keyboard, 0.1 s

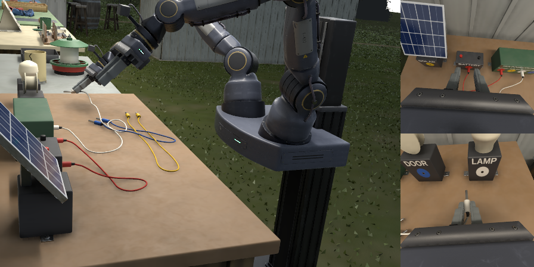R -440 429 1765, -68 64 -35, -46 0 89, 13. L -211 234 1098, -65 71 -26, -37 0 93, 30. Base. Camera 502, 3 30 95, 100 -9 0

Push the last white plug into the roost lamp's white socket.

R> a16 f5 w6 e1 x12
